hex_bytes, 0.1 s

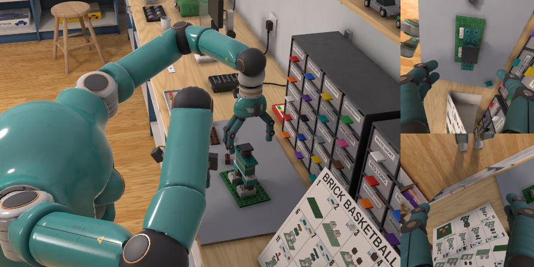R -16 677 730, 0 100 1, 18 -1 98, 126, tips 0 -75 146, 12 74 147, -12 74 147. L 128 766 1075, 3 100 -3, 92 -1 39, 100, tips 0 60 146, 12 -57 146, -12 -57 147. Base. Camera 955, 0 57 82, 100 1 0

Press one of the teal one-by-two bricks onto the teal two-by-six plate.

80080080080080080000080080080080080080080080080077A7FF8157F17FA7A65508007E47FF8008387FC8008367FD800800800
